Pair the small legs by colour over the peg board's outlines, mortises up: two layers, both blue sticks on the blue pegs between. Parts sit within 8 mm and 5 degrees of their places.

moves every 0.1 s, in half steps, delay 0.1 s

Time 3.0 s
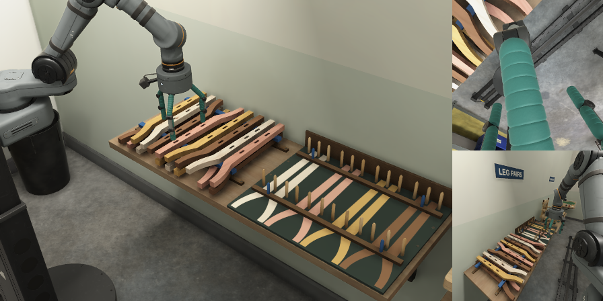C535 R454721594501600500574499432128e405614602

hold
R500504500
R500518500e500518500
R500534500e500536500
R500546500e500544500
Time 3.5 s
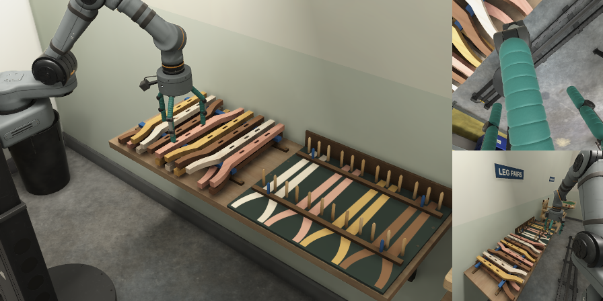C535 R454725594501600500574500432128e405618602

R500550500e503544499
R500548500e503544499
R500546500e502544501
R500542500e500542500
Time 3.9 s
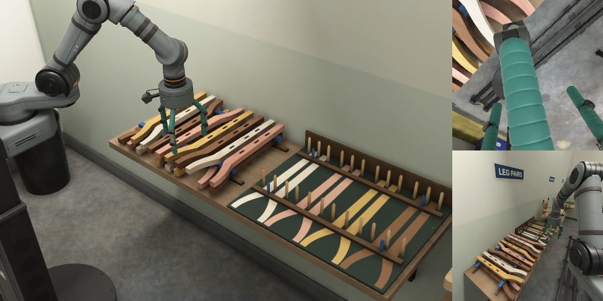C535 R454736594501600500574499432128e406628602

R499540502e500540500
R500534500e497538501
R500522500e493530501
R500506500
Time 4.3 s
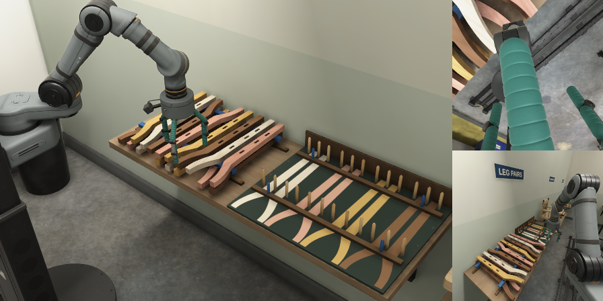C535 R454743594501600500574499432128e405636602

hold
hold
hold
hold
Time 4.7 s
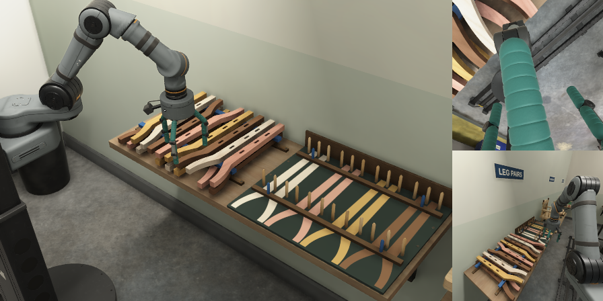C535 R454743594501600500574499432128e405636602

R495504522500500500460
R489506551501500503460
R483508586499500502460
R477512610500498500460
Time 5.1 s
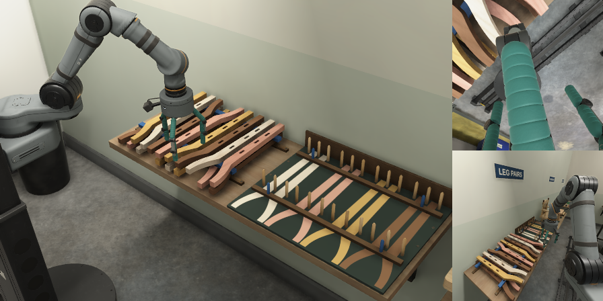C535 R452744604500600500574500432115e404635609

R473514622500498500460
R474514624500500500460
R474514624500500500460
R474514624500498500465
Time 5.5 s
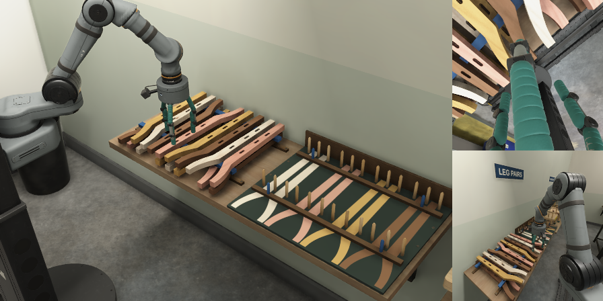C535 R446747632500600500574500433080e402635625

R473512626
R474512624
R474514624
R474514624
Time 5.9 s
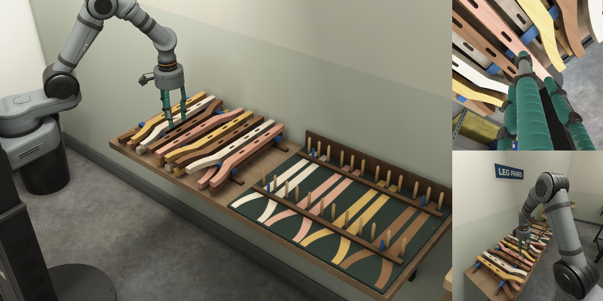C535 R440750659500600499574500433054e399637643

R473514626
R475514625
R475514623502498501500
R477514615
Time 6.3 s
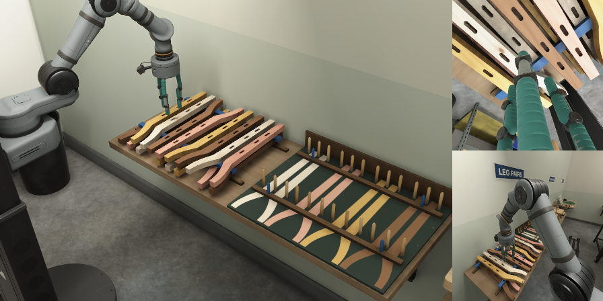C535 R434753687499600499575500433054e397643660

R483510591501498498500
R487506561
R493504530
hold
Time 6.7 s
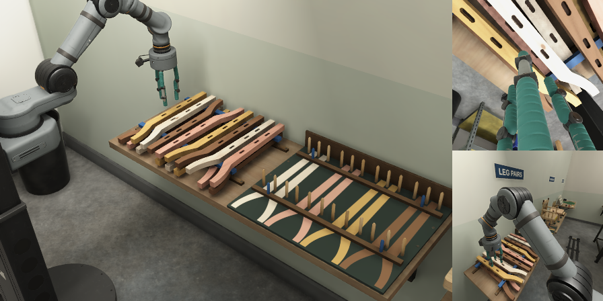C535 R431754701500600499575500434054e395647670

R503500499
hold
R500502500
R500516500
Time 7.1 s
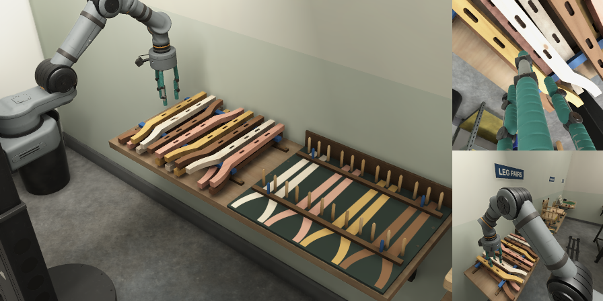C535 R431755701500600500575500434054e395647669

R501534503502500501500
R501554503
R502564501
R501554503
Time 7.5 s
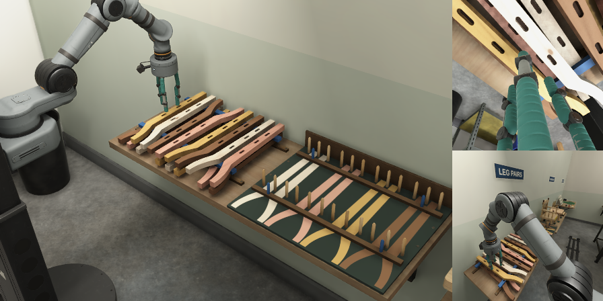C535 R431765702499600500575501434054e398653672

R499538502
R500528500
R498524499
R500514500
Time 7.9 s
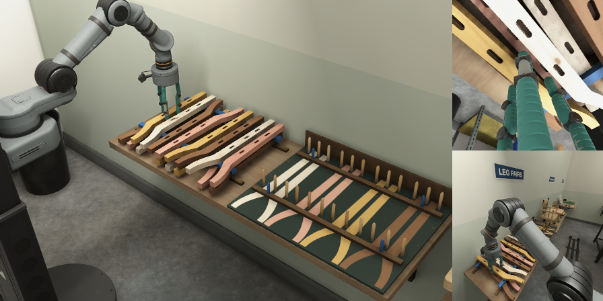C535 R431772702500600501575501434054e400657674

hold
hold
R500498500500500500478
hold
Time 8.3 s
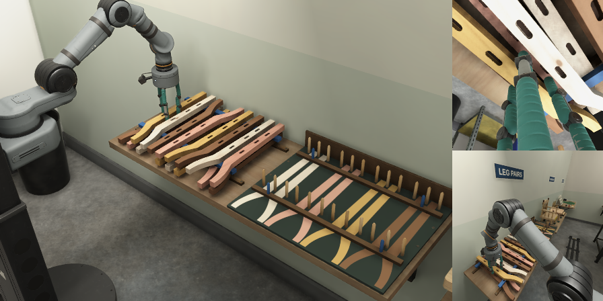C535 R431773702499600501575501434054e401657674

hold
hold
hold
hold
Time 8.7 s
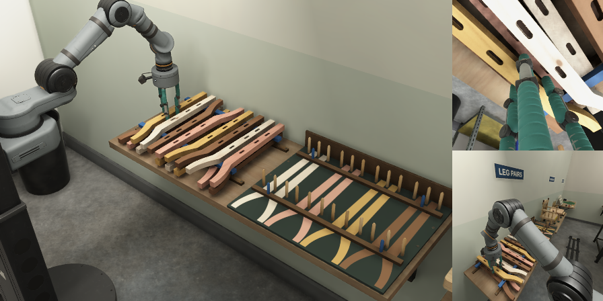C535 R431773702499600500575501434044e400657674

hold
hold
R500480500
R504458497
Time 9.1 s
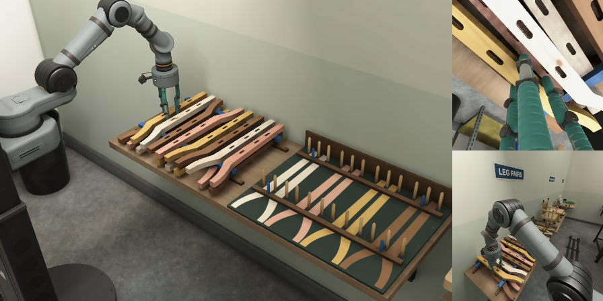C535 R431771702500600501575501434044e400656674

R518440484
R538434468
R563452446500500500500
R583478431
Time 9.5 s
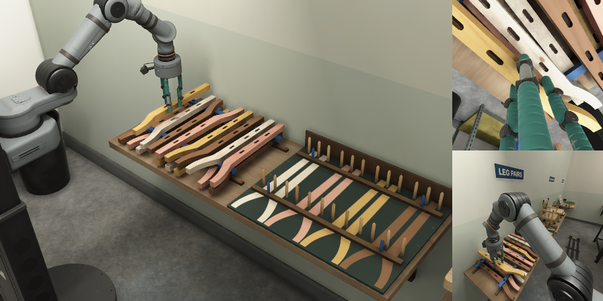C535 R439759695500600500575500434044e401651666

R591498424
R590502426
R585502428
R580502432499498497500
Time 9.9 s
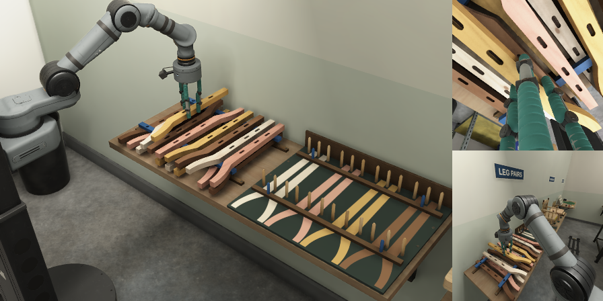C535 R458759679499600500575501434044e413657655

R563502446
R542500464
R520498484
hold
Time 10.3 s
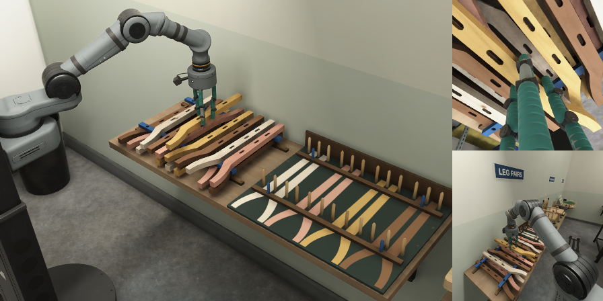C535 R468759670500600500576500435044e419661649

hold
hold
R500500500
B500497500
B500491500
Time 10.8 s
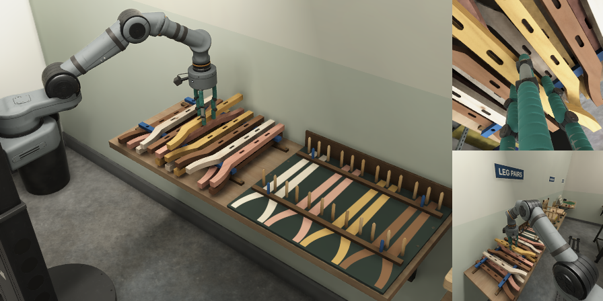C535 R468759670500600500576500435044e419661649

B500483500
B500477500
B500470500
B500464500
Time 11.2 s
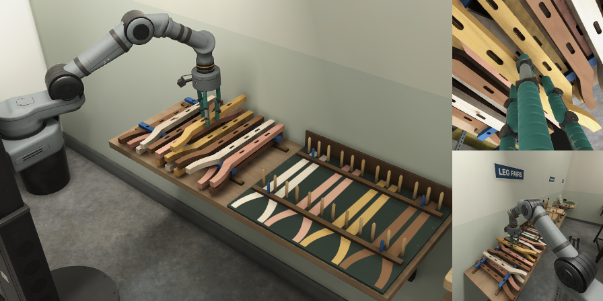C535 R474759665500600500576500435044e426661643

R501498498502500501500 B500459500
B500454500
B500449500
B500444501
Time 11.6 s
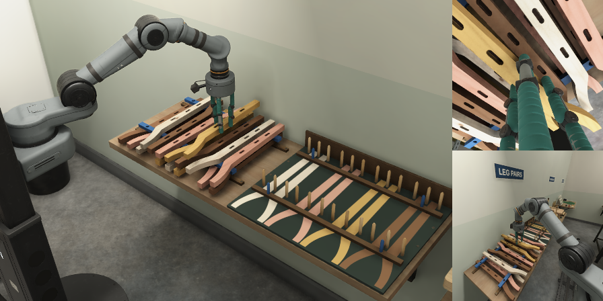C535 R488759652500600500576500435044e441661629

B500440501
R500500500 B500436500
B500433500
B500431500
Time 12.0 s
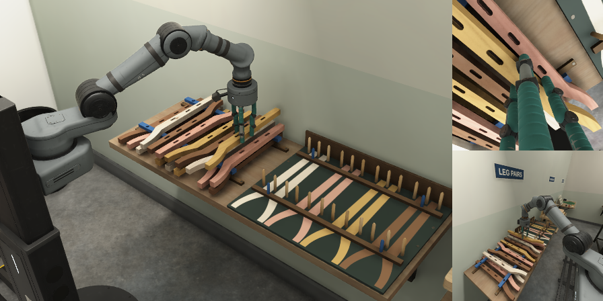C535 R508759634500600500576500435044e461661610

B500430500
B501428500
B501428500
B499428500
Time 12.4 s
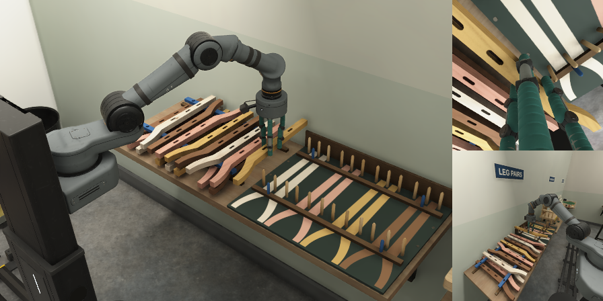C535 R531759613500600501576500435044e484661589

B499429500
B501430501
B501432501
B500434500
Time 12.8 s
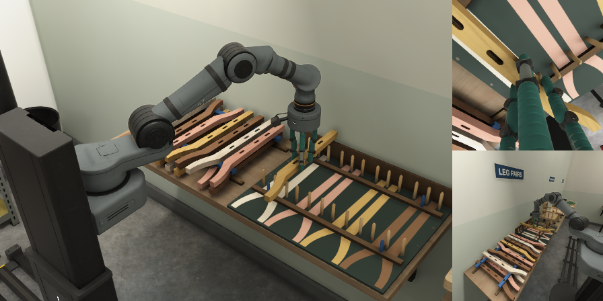C535 R553759592500600501576500435044e507661568

B499437500
B500441500
B501446500
B500450500
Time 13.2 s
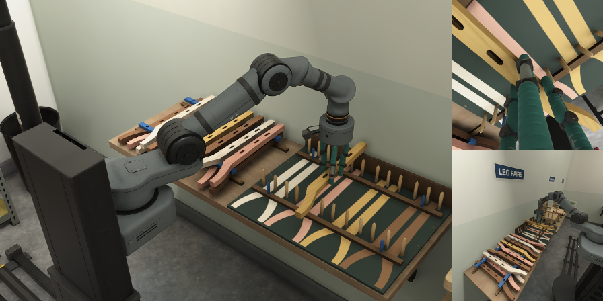C535 R573759573500600501576500435044e526661550

B499455500
B500461500
B500467500
B500473500
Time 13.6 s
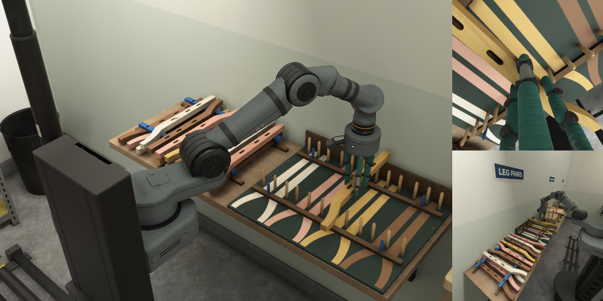C535 R587759560500600501576501435044e539661538

B500480500
B500486500
B500493500
hold
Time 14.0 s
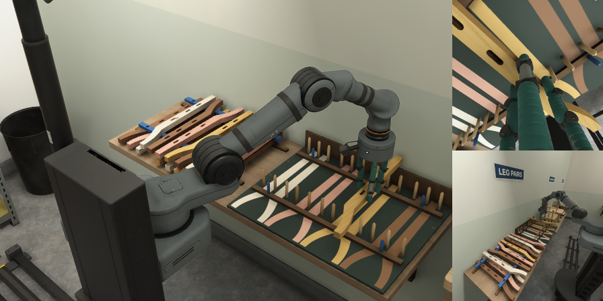C535 R593759555500600501576500435044e544661534

hold
hold
hold
hold
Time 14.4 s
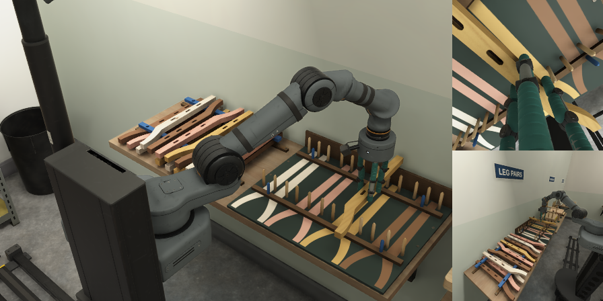C535 R593759555500600500576500435044e543661534

R499514493
R498530487
R497534489
R498530495
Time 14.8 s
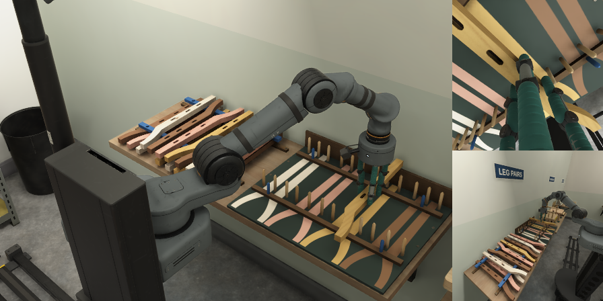C535 R593764554500600500576500435044e545663534

R498532499
R499536502
R502546501
R500552500
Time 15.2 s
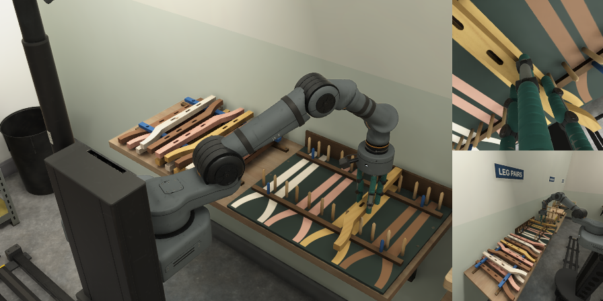C535 R592771553500600500576500435044e547668534

R500546500
R500530500
R500512500
R500506500
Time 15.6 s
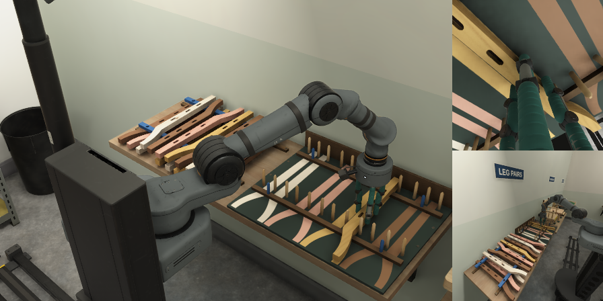C535 R592779553500600500576500435044e548672535

R500506500500500500500
hold
hold
R502500501
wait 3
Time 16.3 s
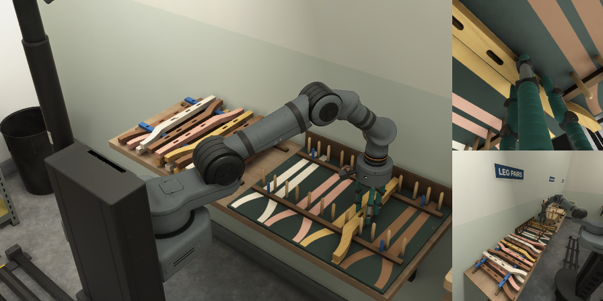C535 R593779554500600500576500435044e548672535

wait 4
R500500500500500500510
R500500500500500500508
hold
hold
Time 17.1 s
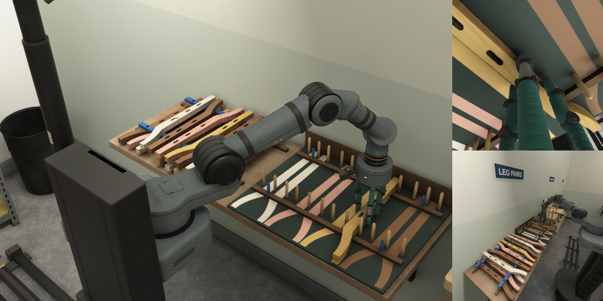C535 R593779553500600500576500435052e548672535

hold
R500488500
R498470499
R489442508498500499500
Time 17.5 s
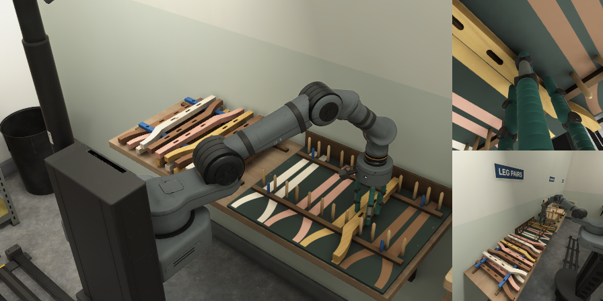C535 R593778554500600500576500435052e547670535

R478416520498500499497
R457418542
R429442564499502502500
R413472580
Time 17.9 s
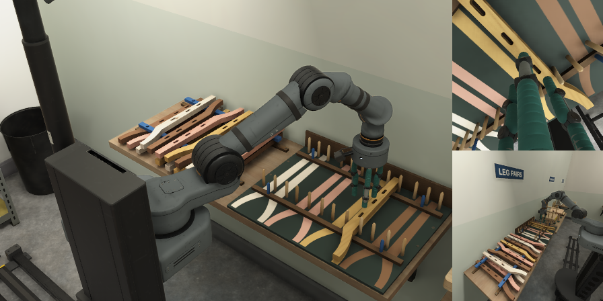C535 R586762560501600500576499435049e538657539

R409490585
R409500585
R410502583499502502500
R408502582
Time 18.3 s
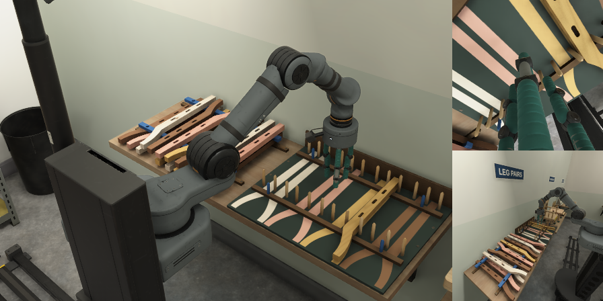C535 R566760578500600500575500434049e526652552

R409500585
R409500585
R409502585500502500500
R410502583
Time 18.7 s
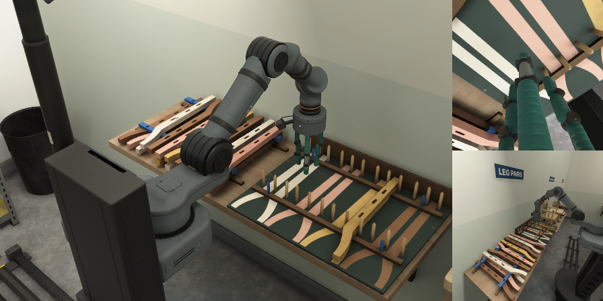C535 R546760597500600499574500433049e513651564

R409502585
R410502583
R410502583
R410502583502502501500
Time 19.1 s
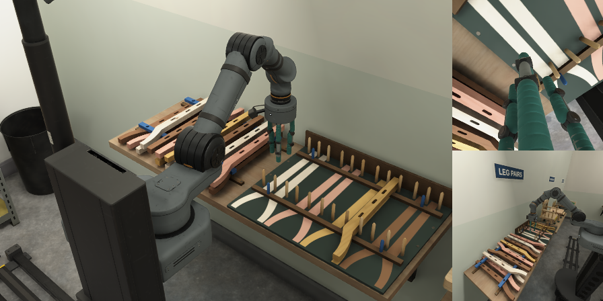C535 R526760615500600499574499433049e500653576

R409502585
R411502584500502500500
R413502580
R426502569
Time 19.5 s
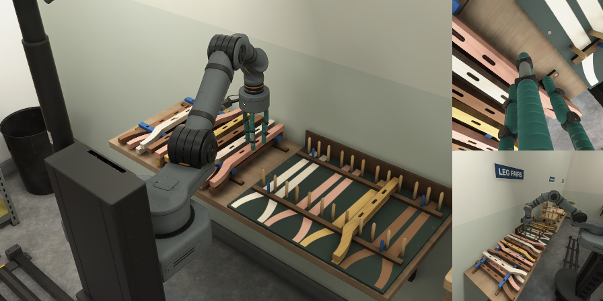C535 R506761633500600499573499431049e487660587

R447500551
R471500528
R490500510
hold
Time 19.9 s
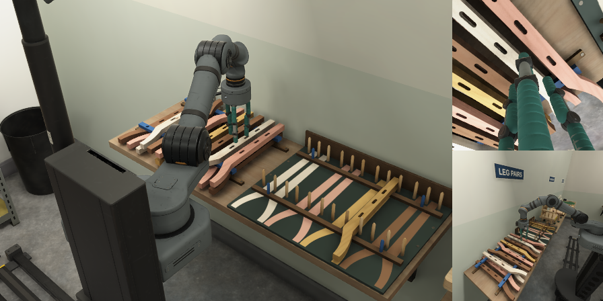C535 R496761643500600499573499432049e482664591

hold
hold
hold
R504518497
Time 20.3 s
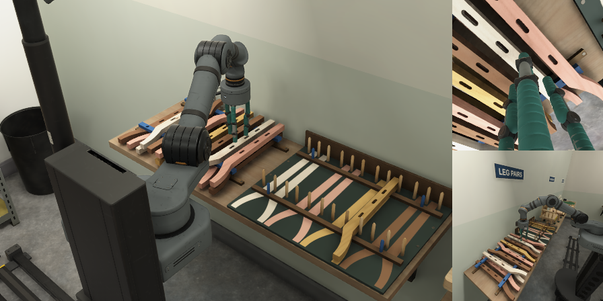C535 R496761643500600499573500432049e482664591

R505538496503500499500
R502544496
R500538500
R498532499
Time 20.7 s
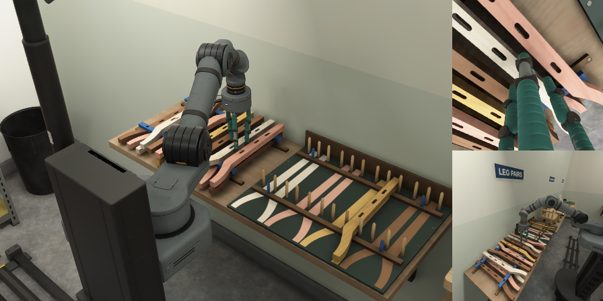C535 R497769642500600500573500432049e483667592

R500528500
R502528496
R502526496496500500481
hold
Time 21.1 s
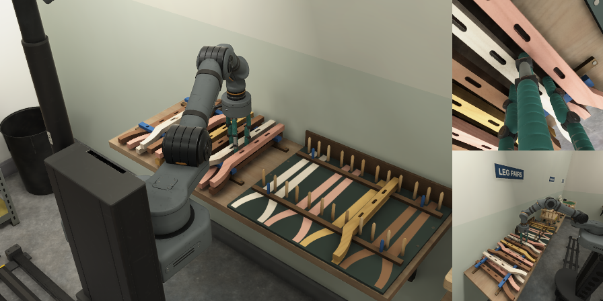C535 R497774643500600500573501432049e483670593

hold
hold
hold
hold
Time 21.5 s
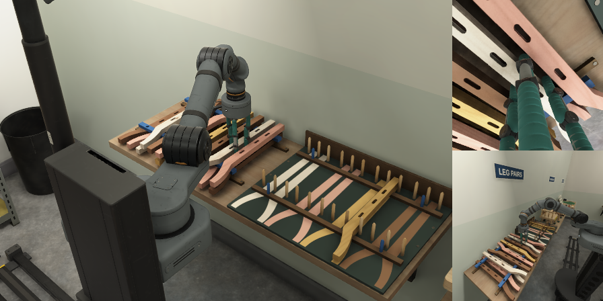C535 R496773642500600500573500432044e483670593

hold
hold
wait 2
R500496500
hold
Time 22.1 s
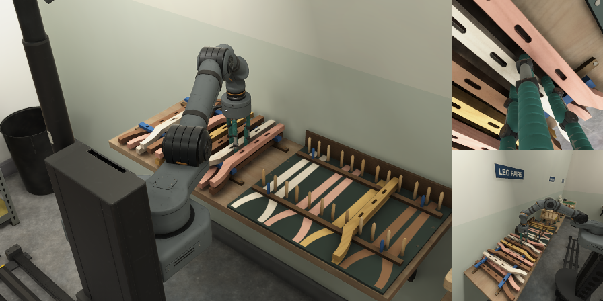C535 R496773642500600500573500432044e483670593

hold
hold
R500478500
R504454497
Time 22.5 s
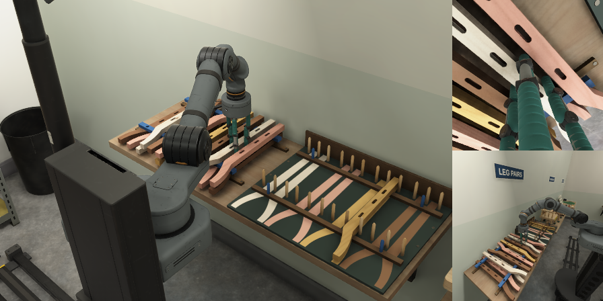C535 R496771643500600500573500432044e483669593

R519436481
R542434461
R566452440
R584478425499500502500
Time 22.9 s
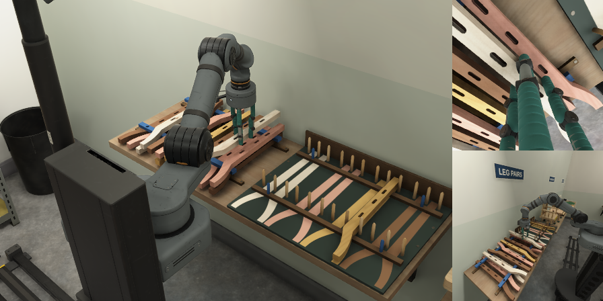C535 R505759635500600501573500432044e487658585

R589494419
R588498418
R584502420
R578506426500498500500
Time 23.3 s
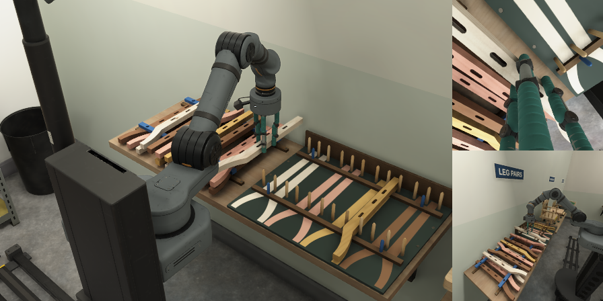C535 R524759617500600501574501432044e500652575

R562510445
R541512463
R518510483
hold
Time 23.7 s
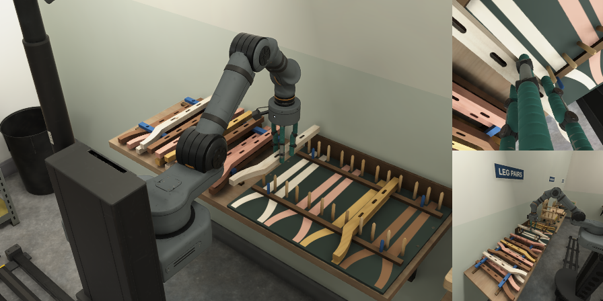C535 R534761608499600501574501433044e507652570

hold
hold
R499514502
R498532504498502499500
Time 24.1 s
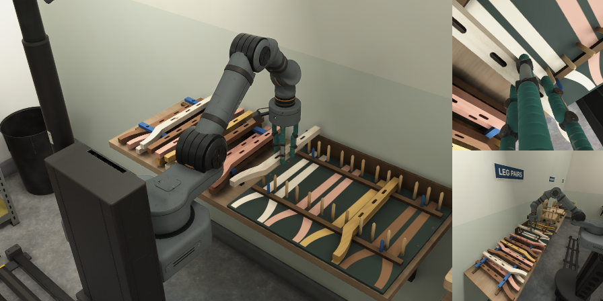C535 R534762609500600501574501433044e507652570

R496542503
R499544502
R498550499
R500556500
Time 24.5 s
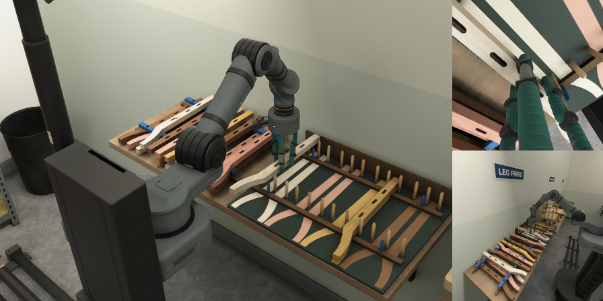C535 R534773609500600500573500432044e509659574

R500548500
R500530500
R498512499
hold
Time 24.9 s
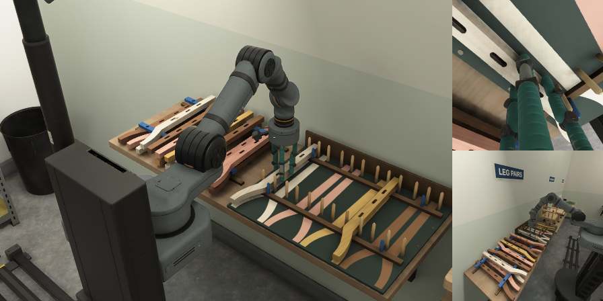C535 R534780609500600500574500432044e511664576

R500502500
hold
R500500500500500500500
hold
hold
hold
R500498500
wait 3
R500498500500500500510
